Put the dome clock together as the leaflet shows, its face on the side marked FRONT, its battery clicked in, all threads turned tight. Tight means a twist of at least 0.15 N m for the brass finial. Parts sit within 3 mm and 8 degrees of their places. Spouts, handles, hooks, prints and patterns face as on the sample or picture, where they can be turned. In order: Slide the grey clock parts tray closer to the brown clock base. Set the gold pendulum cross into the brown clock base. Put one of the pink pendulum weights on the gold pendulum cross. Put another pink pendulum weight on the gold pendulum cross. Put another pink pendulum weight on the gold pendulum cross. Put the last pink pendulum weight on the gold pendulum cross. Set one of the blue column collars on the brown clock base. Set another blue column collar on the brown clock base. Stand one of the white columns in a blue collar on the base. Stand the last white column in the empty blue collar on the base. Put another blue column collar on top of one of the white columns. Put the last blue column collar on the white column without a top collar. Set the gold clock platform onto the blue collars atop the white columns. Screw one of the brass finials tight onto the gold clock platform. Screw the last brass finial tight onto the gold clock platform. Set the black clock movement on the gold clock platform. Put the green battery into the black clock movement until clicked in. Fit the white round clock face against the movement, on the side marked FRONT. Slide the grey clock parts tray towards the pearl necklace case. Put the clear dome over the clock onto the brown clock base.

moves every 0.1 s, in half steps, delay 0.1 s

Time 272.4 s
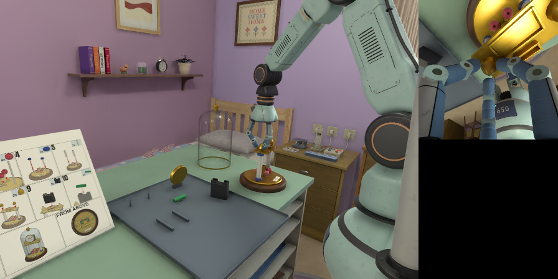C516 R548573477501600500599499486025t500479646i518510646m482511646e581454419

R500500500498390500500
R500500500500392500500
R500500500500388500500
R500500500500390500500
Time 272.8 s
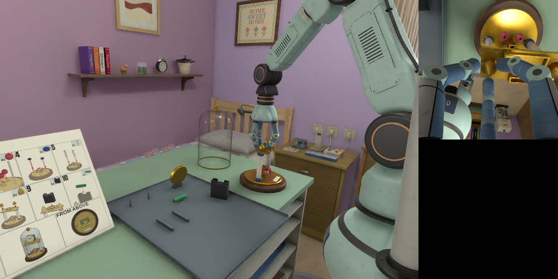C516 R548573477501600500571500571026t500479646i518510646m482511646e581454419

R500500500500390500500
R500500500498390500500
R500500500498388500500
R500500500500390500500
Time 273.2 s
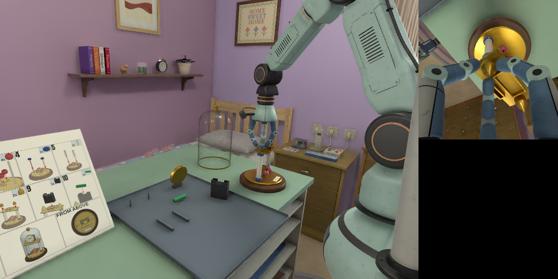C516 R548573477501600499494501600026t500479646i518510646m482511646e581454419

R500500500500392500500
R500500500500390500500
R500500500500388500500
R500500500500388500500
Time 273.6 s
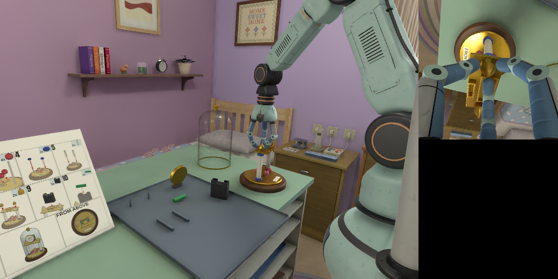C516 R548573477500600499429501571026t500479646i518510646m482511646e581454419

R500500500500390498500
R500500500500390498500
R500500500500388500500
R500500500500390500500
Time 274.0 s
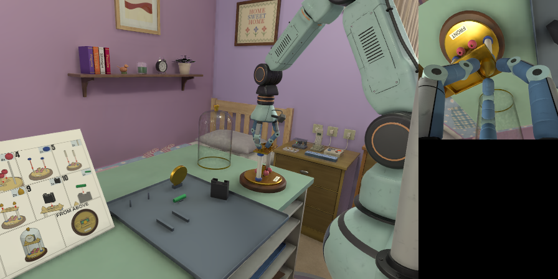C516 R548573477501600500401501484026t500479646i518510646m482511646e581454419

R500500500500390500500
R500500500500390500500
R500502500500390498500
R500502500500390498500
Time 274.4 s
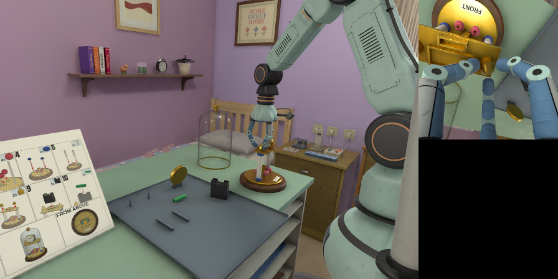C516 R548573477500600500437500422026t500479646i518510646m482511646e581454419

R500502500500390500500
R500502500500392500500
R500502500500428500500
R500502500500472500500
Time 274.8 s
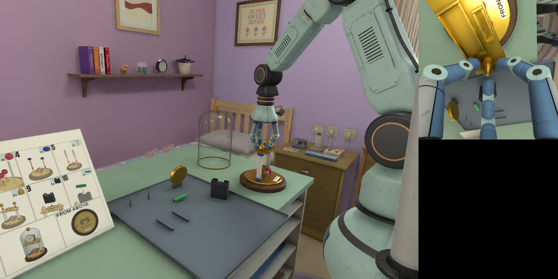C516 R548573477501600500521500402026t500479646i518510646m482511646e581454419

hold
hold
Rt500503500i497499500m503498500
Rt500505500i496498500m504498500
Rm504498500
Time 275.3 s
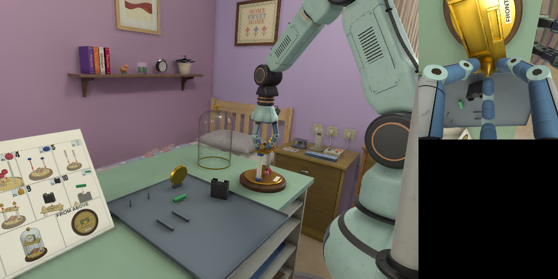C516 R548574477501600500527500404026t500479646i518510646m482510646e581454419

Rt500505500i496497500m504498500
Rt500499500i496498500m504498500
Rt500499500i498499500m504497500
Ri501500500m504497500
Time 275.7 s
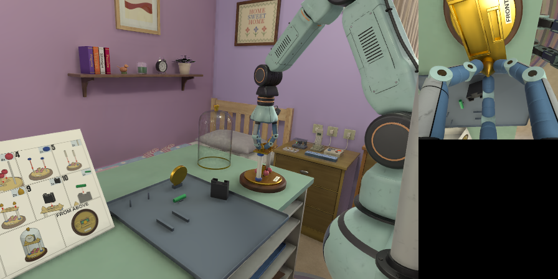C516 R548574477501600500527500404016t500483647i514508647m487508647e581454419

Rt500504499i495497498m504498498
R500500500500502500500t500507498i492495496m507496496
R500500502500536500500i491495496
R500500502500578500500
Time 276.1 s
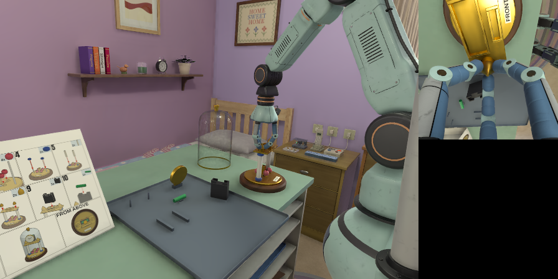C516 R548573477501600500523500403013t500484647i513507647m489507646e581454419

R500500500500600500500
R500500500500606500500
R500502500500606500500
R500504500500606500500i493497497
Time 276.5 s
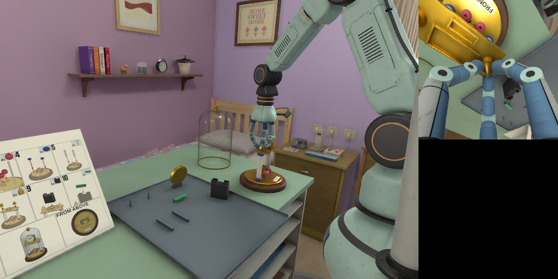C516 R548573477501600500450500413012t500484647i512507646m489507646e581454419

R500504500500606500500
R502502498500608500500
R502502498500608500500i494497497
R500504498500606500500
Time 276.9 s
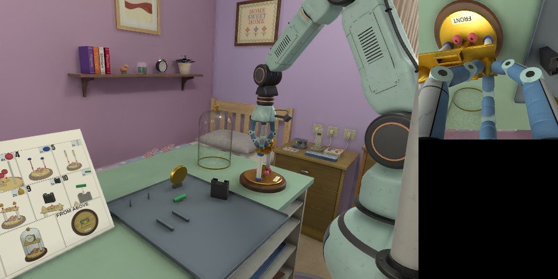C516 R548573478501600500401501485012t500485646i512507646m489507646e581454419

R500504498500606500500
R500502498500604502500
R500502498500572502500
R500502498500530500500i494498497m505493496
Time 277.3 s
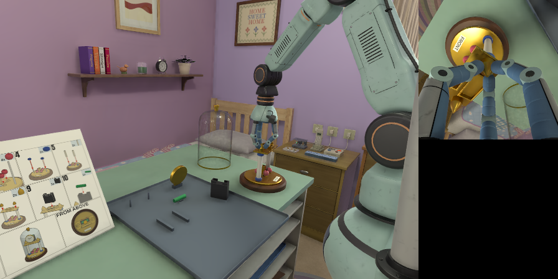C516 R548573478500600500413500549012t500485646i512506646m489508646e581454419

hold
R500504498t500505498i494500498m504491496
Rt500504498i495500498m504494497
Rt500502499i498500499m502497499
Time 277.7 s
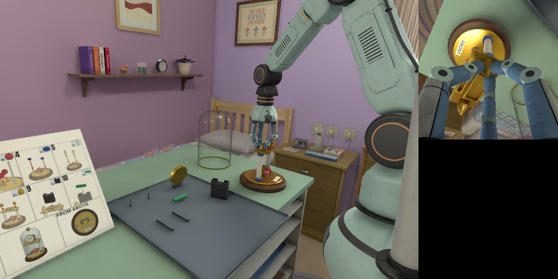C516 R548573478501600500416501554012t500485646i511506646m489508646e581454419

Rt500499500i501500500m500501500
Rt500497500i503501500m498501500
Rt500495500i504502500m496502500
Rt500491500i508505500m491503500
Rt500494500i507505501m490503500
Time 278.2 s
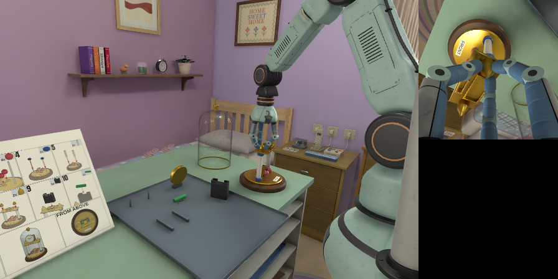C516 R548574477501600500416501554019t500481646i514507646m487511646e581454419

Rm493501500
Rm498500500
R500498500502496500500
R500498500504490503500
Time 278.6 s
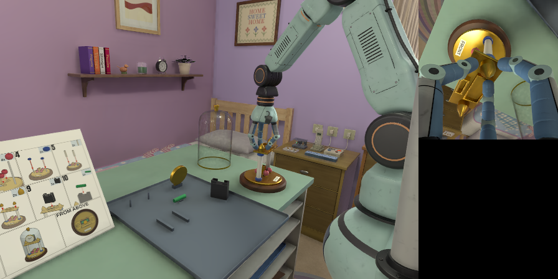C516 R548574477501600500416501554032t500476646i520512646m479512646e581454419

R500500498505484503500
R502500498509478504500
R501500496513474505500
R501500496513472505500
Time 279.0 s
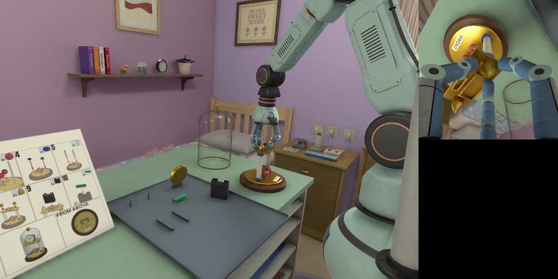C516 R548574477497600507408494539031t500476646i520512646m480512646e582453416

R502500498514470503500
R502500498516470503500
R500500498516472503500
R500500498514474503500
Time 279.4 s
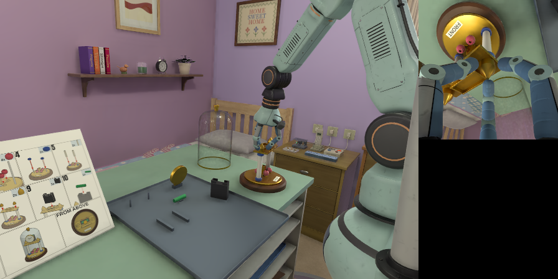C516 R549574477492598517402489517031t500476646i520512646m480512646e584451412

R500504498510480500500
R502510498506488499500
R500508500504494501500
R500504500
